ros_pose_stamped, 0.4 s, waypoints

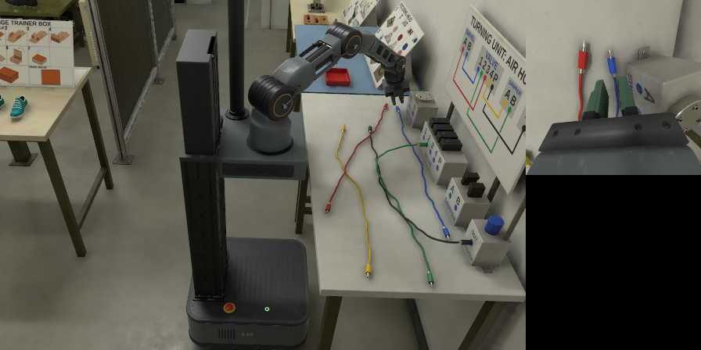R 581 402 916, 32 18 -93, 95 2 32, 20. Base. Camera 38 -1249 1843, 0 77 -63, 100 2 3
pose: {position: {x: 0.5814, y: 0.4021, z: 0.9165}, orientation: {x: 0.678, y: 0.712, z: 0.176, w: 0.055}}
gripper: {position: 0.0201}
base: {forward: 0.0000, left: 0.0000, turn_left: 0.000}

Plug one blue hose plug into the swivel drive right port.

pose: {position: {x: 0.5921, y: 0.4138, z: 0.8685}, orientation: {x: 0.699, y: 0.704, z: 0.106, w: 0.069}}
